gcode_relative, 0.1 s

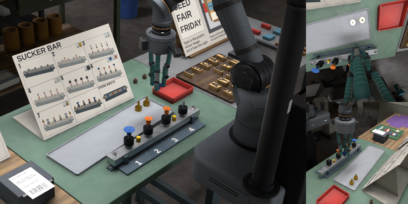R 526 -115 157, 1 0 -100, 55 -84 1, 30. Camera -469 1065 1046, 55 -64 -53, -74 -67 5

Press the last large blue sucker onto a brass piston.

G91 G1 X-19.5 Y-10.0 Z-0.3 A0.0 B0.0 C0.0 S29.2
